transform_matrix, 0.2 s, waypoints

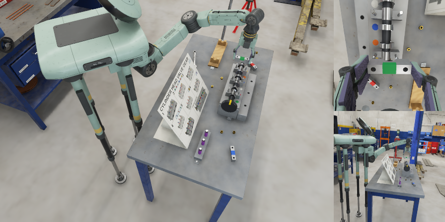R 743 -194 214, -1 1 -100, -73 68 1, 75. Base. Camera -32 -994 1107, 22 56 -80, 92 -39 -3
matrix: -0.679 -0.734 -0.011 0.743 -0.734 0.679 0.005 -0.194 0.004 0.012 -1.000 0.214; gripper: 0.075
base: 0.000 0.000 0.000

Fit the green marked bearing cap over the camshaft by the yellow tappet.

matrix: -0.706 -0.708 0.001 0.751 -0.708 0.706 0.007 -0.198 -0.005 0.004 -1.000 0.204; gripper: 0.066
